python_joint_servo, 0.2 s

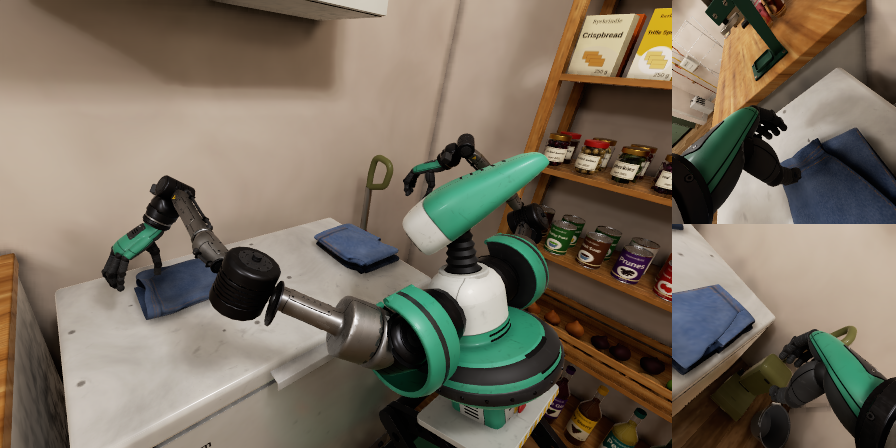R joints 132 78 -63 115 -83 93 -154, 482 -289 1042, 6 1 -100, 97 25 6, 46, tips 14 16 124, 21 77 126, 4 78 126, -12 78 122, -27 80 109. L joints 149 50 -125 59 75 -98 88, 630 538 939, 0 -1 -100, -1 -100 1, 64, tips 15 -7 125, 21 -86 125, 4 -87 125, -13 -86 122, -28 -89 109. Torso joints 81. Base. Camera -138 620 1420, 67 -60 -44, -64 -77 8
right.servo_j([2.303, 1.357, -1.102, 2.013, -1.449, 1.630, -2.692])
right.gripper.move(0.046)
right.move_thumb(0.014, 0.016, 0.124)
right.move_index(0.021, 0.077, 0.126)
right.move_middle(0.004, 0.078, 0.126)
right.move_ring(-0.012, 0.078, 0.122)
right.move_little(-0.027, 0.080, 0.109)
left.servo_j([2.593, 0.866, -2.184, 1.029, 1.317, -1.710, 1.535])
left.gripper.move(0.064)
left.move_thumb(0.015, -0.007, 0.125)
left.move_index(0.021, -0.086, 0.125)
left.move_middle(0.004, -0.087, 0.125)
left.move_ring(-0.013, -0.086, 0.122)
left.move_little(-0.028, -0.089, 0.109)
torso.move(0.081)
base.move(0.000, 0.000, 0.000)

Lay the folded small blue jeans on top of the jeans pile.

right.move_thumb(0.015, 0.016, 0.124)
right.move_middle(0.004, 0.077, 0.126)
right.move_ring(-0.012, 0.077, 0.122)
left.servo_j([2.596, 0.856, -2.182, 1.007, 1.312, -1.717, 1.517])
left.gripper.move(0.065)
left.move_ring(-0.013, -0.086, 0.121)
